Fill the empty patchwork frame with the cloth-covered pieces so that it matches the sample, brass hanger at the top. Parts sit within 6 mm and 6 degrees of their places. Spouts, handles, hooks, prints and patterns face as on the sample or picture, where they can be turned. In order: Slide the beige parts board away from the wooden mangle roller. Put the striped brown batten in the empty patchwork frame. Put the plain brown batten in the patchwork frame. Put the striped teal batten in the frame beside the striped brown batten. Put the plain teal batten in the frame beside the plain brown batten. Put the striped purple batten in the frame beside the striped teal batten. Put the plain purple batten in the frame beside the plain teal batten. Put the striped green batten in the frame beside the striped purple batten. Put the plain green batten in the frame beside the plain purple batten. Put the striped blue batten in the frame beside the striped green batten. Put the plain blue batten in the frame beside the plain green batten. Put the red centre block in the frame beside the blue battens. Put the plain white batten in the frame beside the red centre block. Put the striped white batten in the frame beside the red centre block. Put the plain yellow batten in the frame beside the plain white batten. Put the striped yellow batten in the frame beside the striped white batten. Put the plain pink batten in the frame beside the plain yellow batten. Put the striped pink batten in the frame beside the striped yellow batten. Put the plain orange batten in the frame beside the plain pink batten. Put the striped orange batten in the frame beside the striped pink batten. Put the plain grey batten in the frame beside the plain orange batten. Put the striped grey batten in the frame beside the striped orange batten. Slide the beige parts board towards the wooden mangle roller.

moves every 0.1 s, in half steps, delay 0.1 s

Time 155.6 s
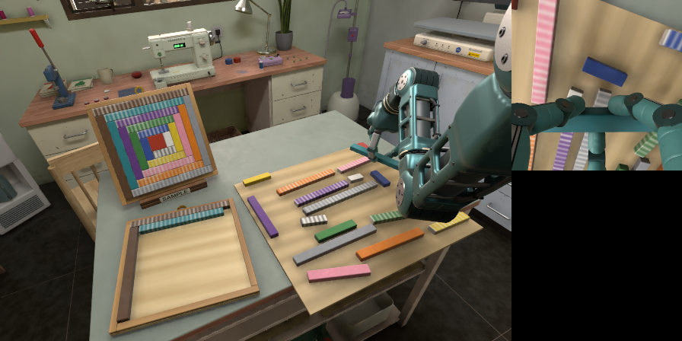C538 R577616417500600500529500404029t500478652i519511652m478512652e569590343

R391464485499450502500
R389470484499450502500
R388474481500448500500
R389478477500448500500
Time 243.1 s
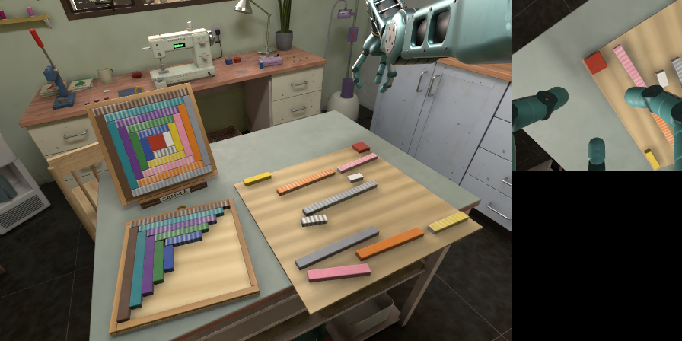C538 R586584463500600499439499421064t500459652i535520653m465520652e570533384

hold
hold
R498506499
R498516499e499522497
R500530500e499536497
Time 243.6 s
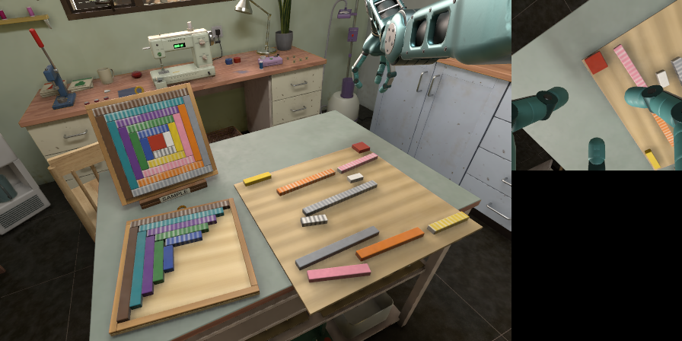C538 R586584463500600500439500421064t500459652i535520653m465520652e569533384

R500542500500500500500e500548500
R500548500e500550500
R500558500e499552497
R500560500e499550497
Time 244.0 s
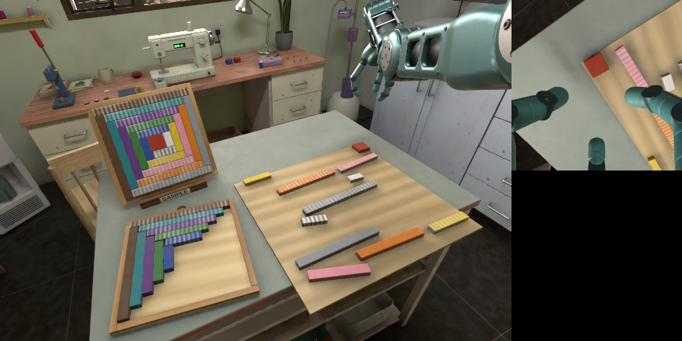C538 R586593463500600500439500421064t500459652i535520653m465520652e569545384

R500554500e500548500
R500546500e500548500
R500546500e500548500
R500546500e500550500
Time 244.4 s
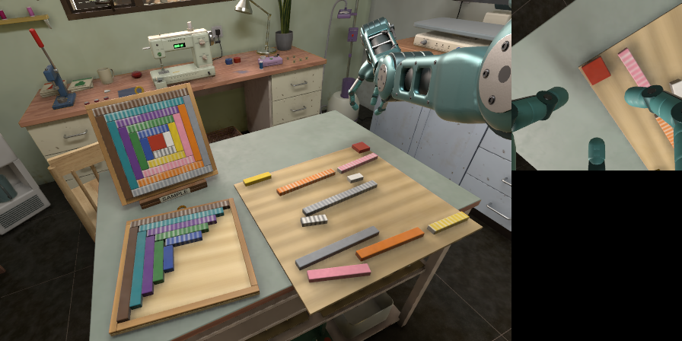C538 R586604463500600500439500421064t500459652i535520653m465520652e569554384

R500550500e498550499
R500546500e500550500
R500548500e500550500
R500548500e500550500
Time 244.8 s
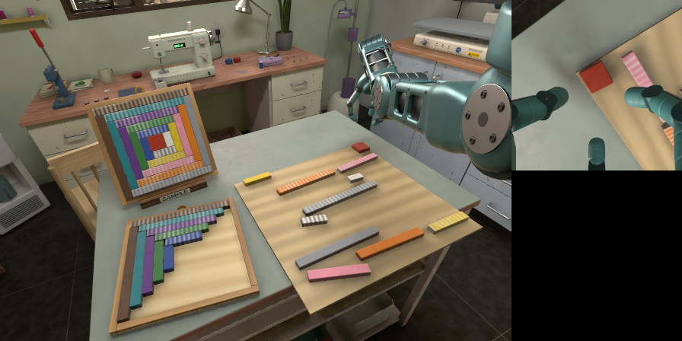C538 R586614463500600500439500421064t500459652i535520653m465520652e569564384

R500550500e500550500
R500548500e498550499
R500544500e500548500
R498534499e500546500
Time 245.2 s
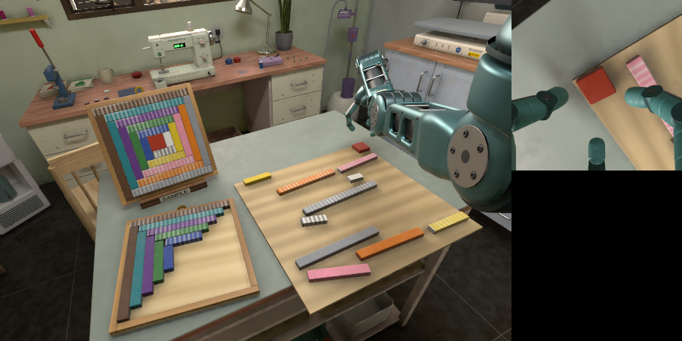C538 R586624463500600500439500421064t500459652i535520653m465520652e569574384

R500522500e500534500
R500510500e500514500
hold
hold
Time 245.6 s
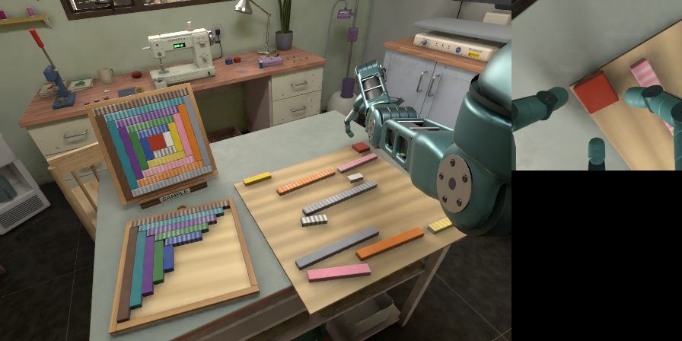C538 R586628463500600500439500421064t500459652i535520653m465520652e569578384

hold
hold
R498524499t500502500i498499500m501499500
R498546499i497498500m503498500
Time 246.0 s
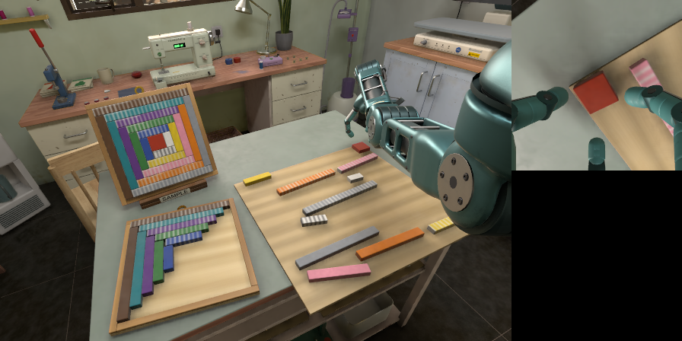C538 R586628463500600500439500421064t500460652i535520653m465520652e569578384

R498556499t500505499i493496498m506496499
R499548502t500501500i499499500m501500500
R499536502
R500524500m498501501
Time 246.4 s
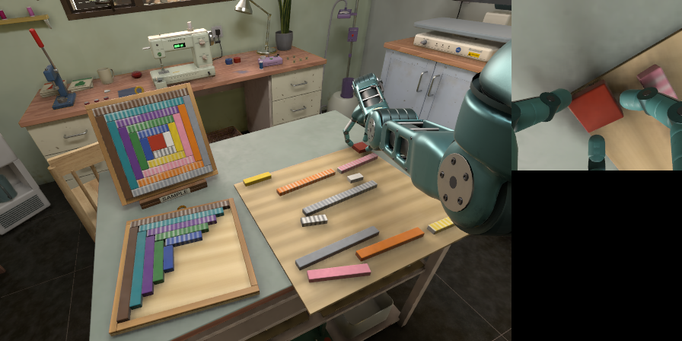C538 R586639463500600500439500421056t500463652i531518652m469518652e569580384

hold
hold
hold
Rt500505500i495497500m505497500
Rt500511500i490494500m510494500
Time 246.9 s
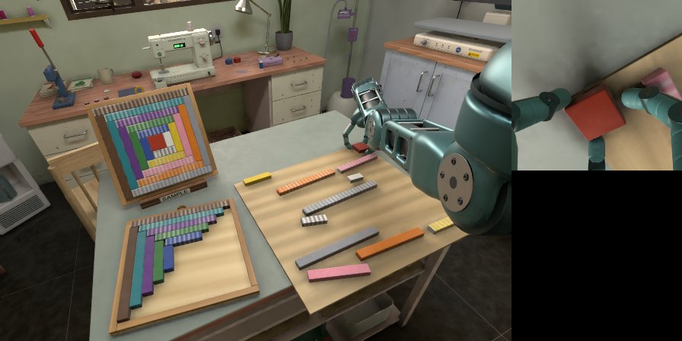C538 R586641463500600500439500421057t500463652i531518652m468519653e569580384

Rt500512500i490494500m511494500
Rt500498500i490494500m500500499
Rt500503498i497498498m506497497
Rt500506497i496498497m509495496
